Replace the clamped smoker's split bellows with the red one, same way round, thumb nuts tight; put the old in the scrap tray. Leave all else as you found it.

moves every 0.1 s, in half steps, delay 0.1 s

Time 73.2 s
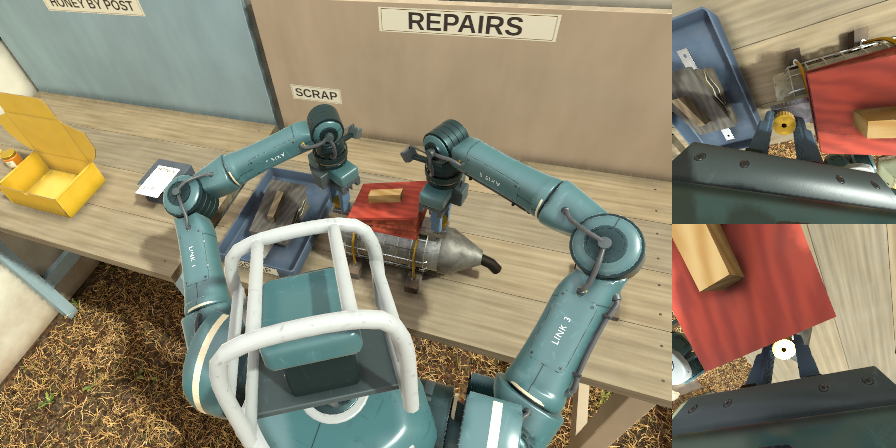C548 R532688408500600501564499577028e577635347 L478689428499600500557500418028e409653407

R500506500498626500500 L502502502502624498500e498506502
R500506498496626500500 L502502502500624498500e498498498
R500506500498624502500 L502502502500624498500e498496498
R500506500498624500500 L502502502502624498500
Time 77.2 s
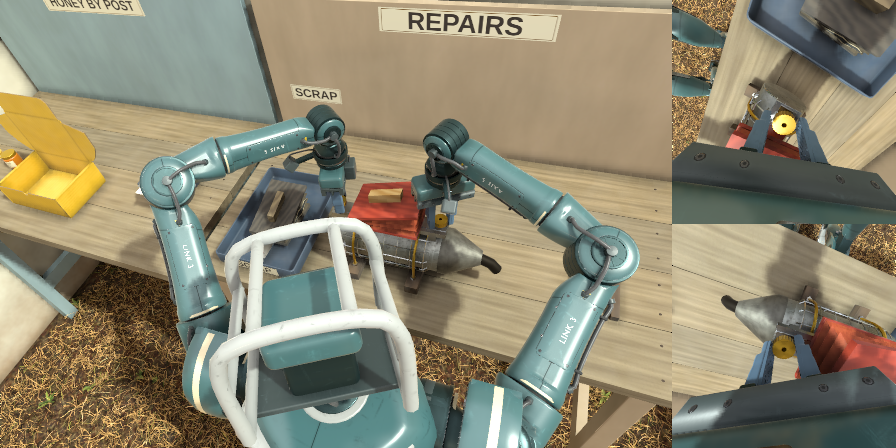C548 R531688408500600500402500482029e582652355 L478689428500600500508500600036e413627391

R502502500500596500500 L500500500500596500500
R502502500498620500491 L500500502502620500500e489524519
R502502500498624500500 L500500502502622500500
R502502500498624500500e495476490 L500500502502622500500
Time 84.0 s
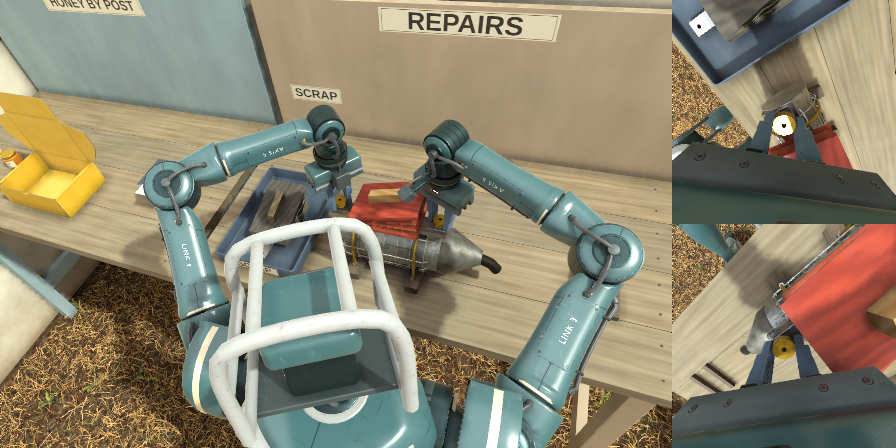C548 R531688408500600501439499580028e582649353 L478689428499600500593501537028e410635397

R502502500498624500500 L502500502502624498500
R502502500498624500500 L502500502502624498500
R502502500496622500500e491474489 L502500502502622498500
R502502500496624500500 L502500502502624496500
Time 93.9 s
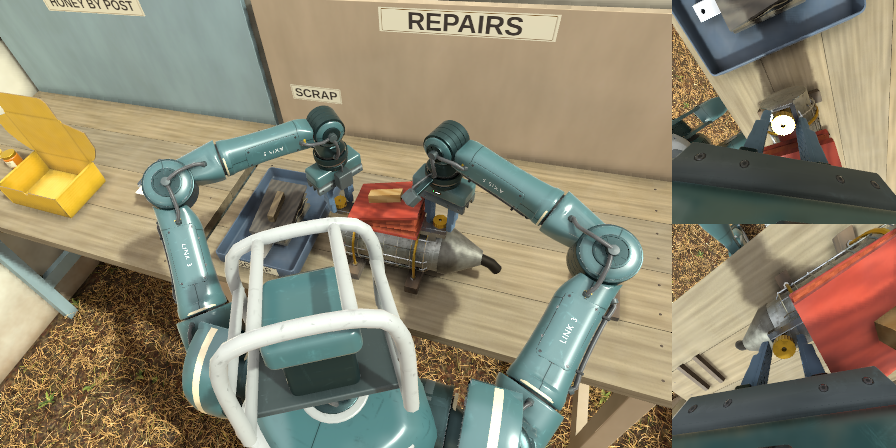C548 R532688408500600500416500554036e582651354 L478689428500600500574500568036e410632395

R500500498500386500485e500512506 L500498500498386502485
R500500500500428500500 L500500500500428500500
R500500500500480500484 L500500500500480500484
R500500500500546500500 L500502500500546500500
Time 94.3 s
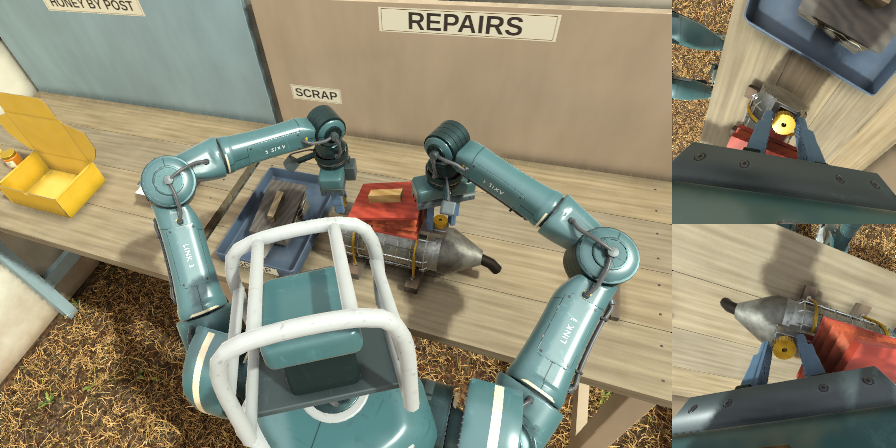C548 R532689408500600500402500482036e582654355 L478689428500600500508500600029e413627391

R500500500500594500500 L500502500500596500500
R500500500500616500500 L500500500502618500500
R502500502498620500500e497478490 L500500502502622498500
R502500502498622500500 L500500502502622498500e489526517
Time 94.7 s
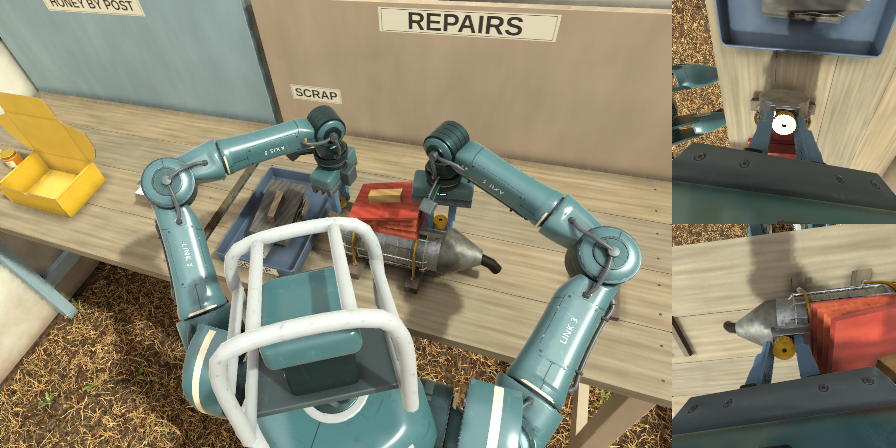C548 R531689407500600500411500546029e582651354 L478689428499600500567501574028e411633395

R502500502498622500500 L500500502502620498500
R502500500498624500500 L500500502502622498500
R502500500498622500500 L502500504502622498500e493524515
R502500500498622498500 L502500504502622498500
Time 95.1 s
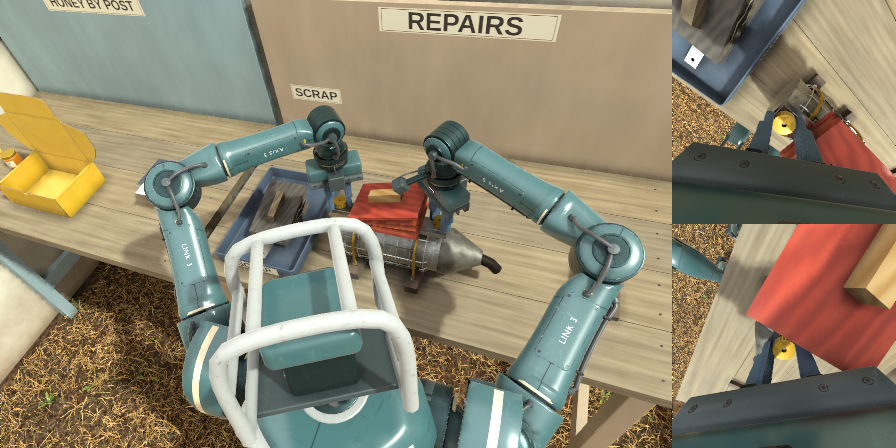C548 R531689408499600500468500595029e582648353 L478689428499600500600501506028e410637398

R502500500498622500500e493474488 L502500504502622496500
R502500500498622500500 L502500504502622496500
R502500500496622500500 L502500504502622496500e495520510
R502500498496622500500 L502500502502622498500
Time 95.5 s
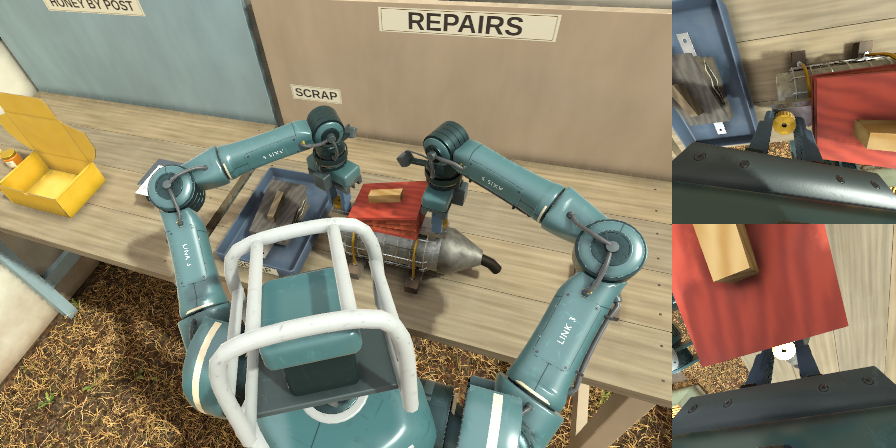C548 R531689408500600501553499585029e580643350 L478689428499600500568501426028e409642401

R502500498498622500500 L502500502500622498500
R500502498498622500500e487472487 L502500502500622498500
R500502498496622500500 L502500502502622498500e499518508
R500502498496622502500 L502500502502622498500
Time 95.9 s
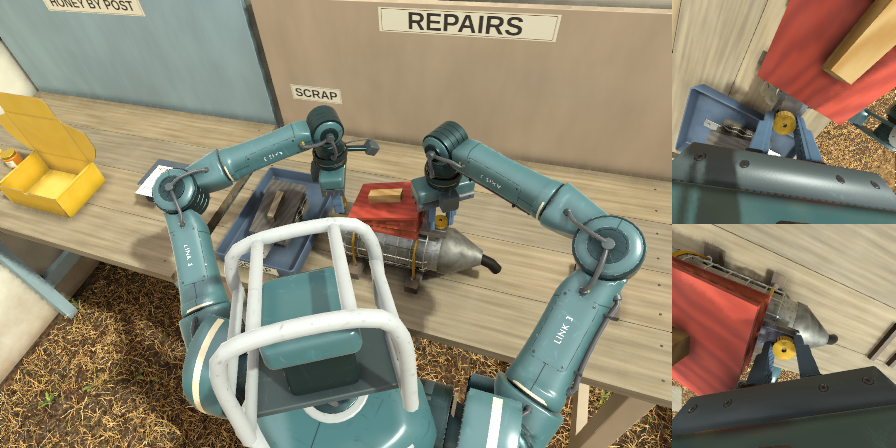C548 R532689408501600501600499500029e577636348 L478689428499600500474500403028e408647404

R500502498498622502500 L502500500502622498500
R500502498498620500500 L502500500502620498500e501516508
R500502498498618500500 L502500500502618498500
R500502498498600500500e479472488 L502500500500600498500
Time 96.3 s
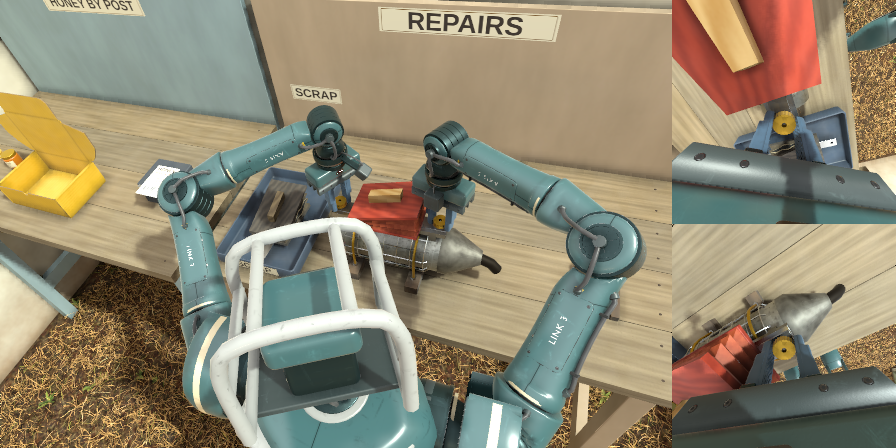C548 R532689408500600500572500431029e575632346 L478689428499600500414500448028e409650405

R498502498498578500500 L502500500500578498500
R498502498498556500500 L500500500500556498500
R500502500500538500500 L500500500500540500500
R502502500500520500500 L500500500500524500500
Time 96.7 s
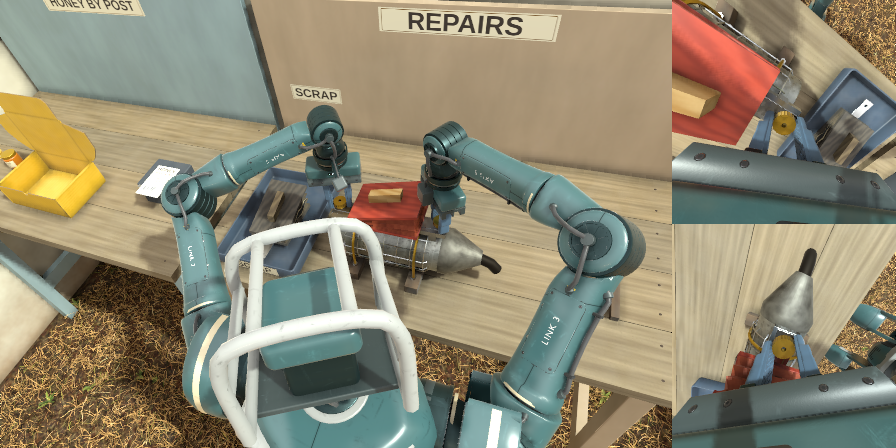C548 R531688408500600500517500402029e571627344 L478689428500600500400500508029e409653406

hold
R502502500500502500490
hold
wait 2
L500500500502514500500
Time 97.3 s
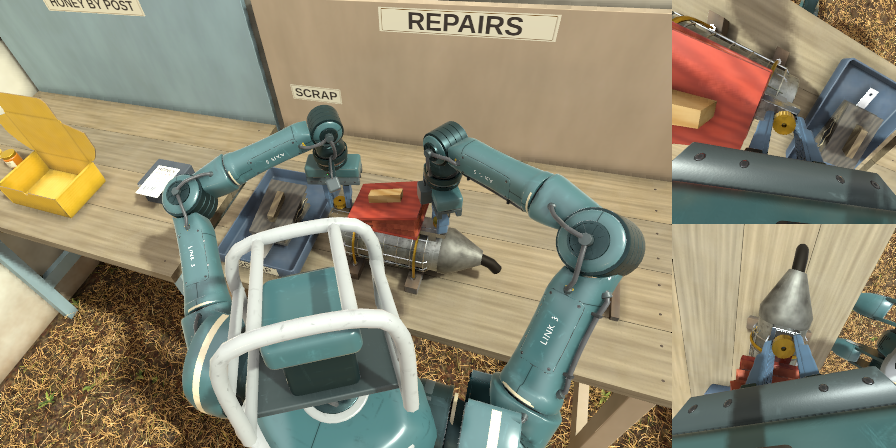C548 R531688408500600500512500401028e571627344 L478689428500600500401500515028e409653406

L500500500502526500500
L500500500500532500500e500500500
L500500500500532500500
L500500498500520500500
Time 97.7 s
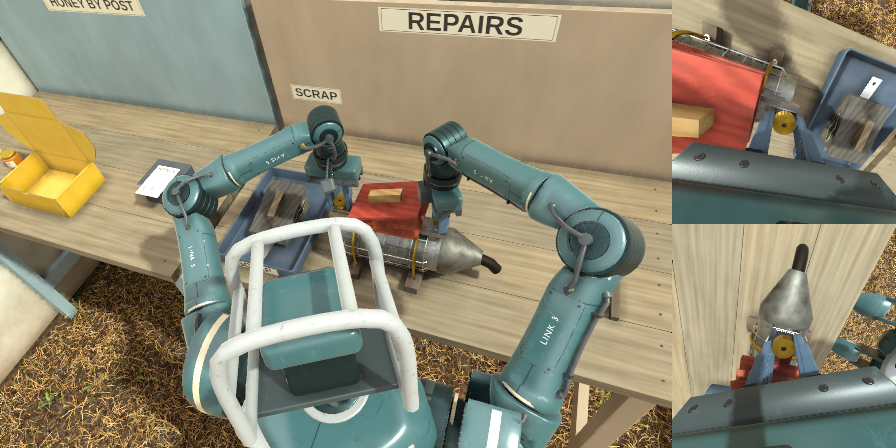C548 R531688408500600500512500401028e571627344 L478689428500600500404500529028e409653407

L500500498500510500500
hold
hold
R504502500500500498510 L500500500500502500510
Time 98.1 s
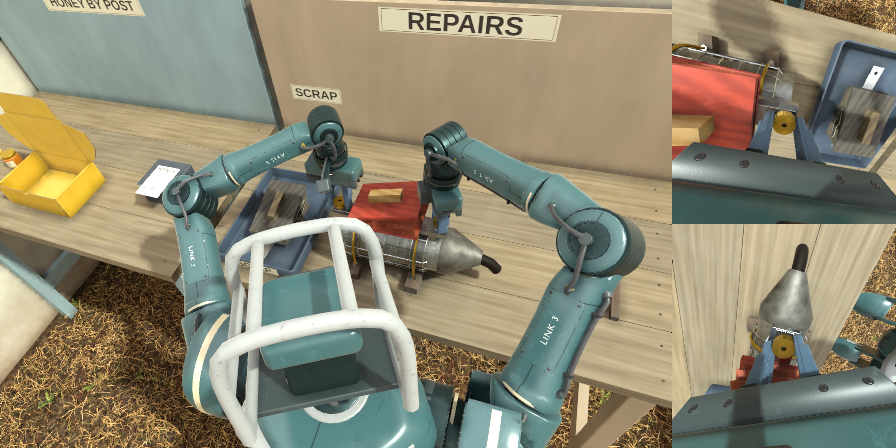C548 R531688408499600500512500401028e571627344 L478689428500600500407500537028e409653407

R504502500500500498508 L500500500500502500508
R502500500500500500500
hold
L500498500
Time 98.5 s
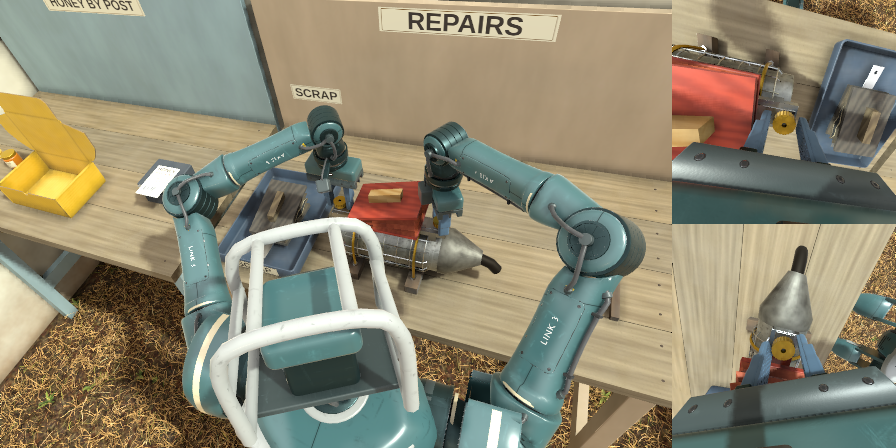C548 R532689407500600500511500401036e571627343 L478689428500600500407500538036e409653407

R500492500 L500488500
R500480500 L500474498
R500462500500498500503 L500454498500496498503e503464486
R500450500502494500500 L500440500502486494534e500454480
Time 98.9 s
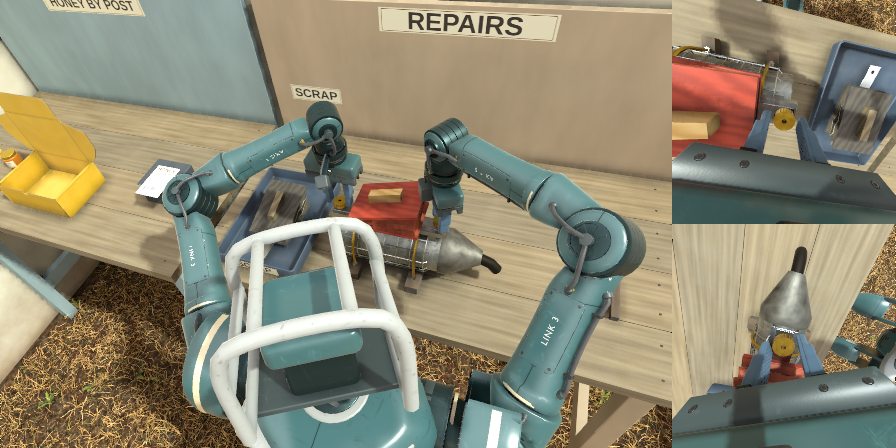C548 R532686407500600500511500401036e571627343 L478686428500600500407500538036e409652406

R504444498508484501500 L500440500503468488500e488464479
R510444497516470505531 L498452500505448482500
R520452495525454506500 L496462500504432474500
R525462492531444506500 L496468498504424468500
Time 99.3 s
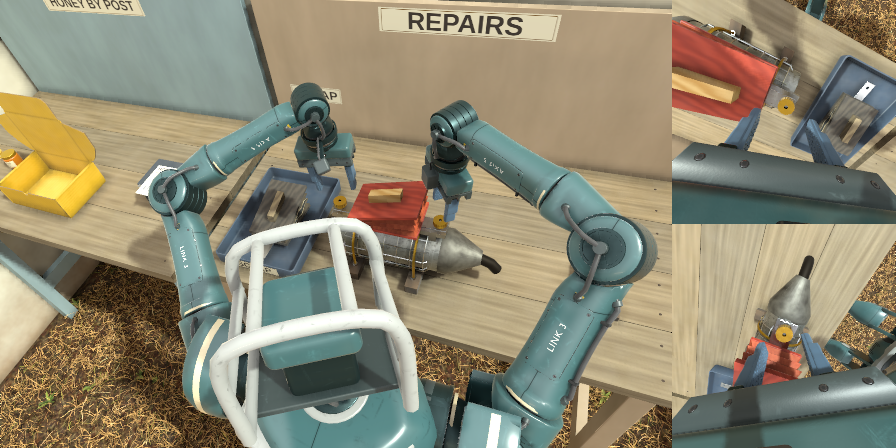C548 R534673407496599511532511406057e575625337 L478673428513599506401513503070e405645401

R529468490534438501500 L496472498499422466500
R531470488536436499500 L494472498495422464500
R531470488538436495500 L492472499491422461500e444504472
R533472485541438491500 L492472499487424457500e446504470
